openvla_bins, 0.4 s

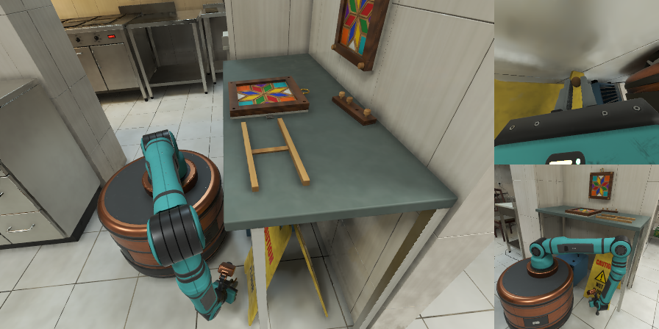R -66 571 1164, 39 5 92, -89 -24 39, 16. Camera 1232, -6 -77 -63

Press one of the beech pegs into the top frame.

127 126 124 128 128 128 0
